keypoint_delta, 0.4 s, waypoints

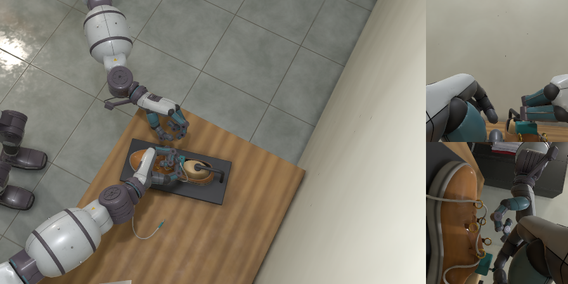R -20 1480 474, 90 39 18, -17 -5 98, 0, tips 23 47 133, 28 66 136, 9 56 79. L -37 1500 557, 43 57 -70, -80 59 -1, 3, tips 24 -41 133, 27 -75 135, 8 -55 93. Base. Camera 1613, 5 94 34, 100 -5 0

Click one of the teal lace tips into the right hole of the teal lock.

R500508500500501500500501500t505520488i505480486m500499500 L500500500t500500500i500500500m500500500 B500500500
